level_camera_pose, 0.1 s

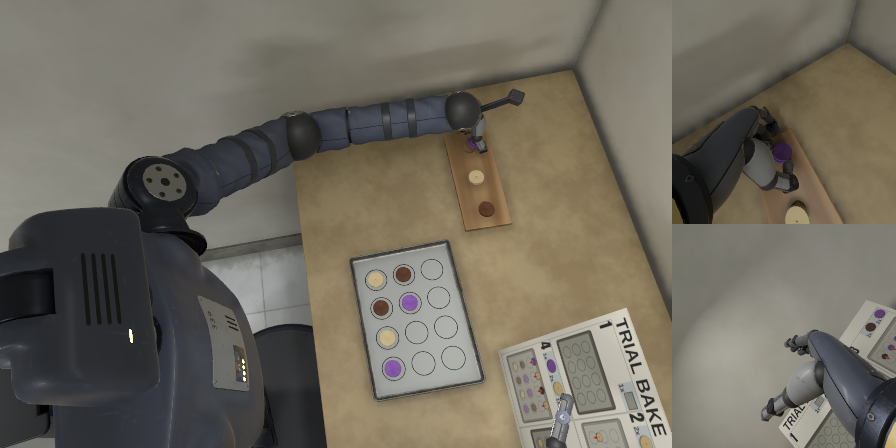R 244 721 6, 62 -17 76, 76 -11 -64, 96, tips 15 -12 123, 21 106 124, 4 106 125, -13 107 122, -28 104 102. L 198 1054 631, 30 93 -21, 3 -23 -97, 29, tips 16 -16 107, 16 -77 108, 6 -43 74, -9 -40 66, -21 -39 59. Camera 1091, -11 92 38, 99 12 0
R561680252562483576576489436096t500500500i500500500m500500500r500500500l500500500 L549764408530593479503477403029t500500500i500500500m500500500r500500500l500500500

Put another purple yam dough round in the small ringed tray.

L550765408531593479504477403024t501495500i501505500
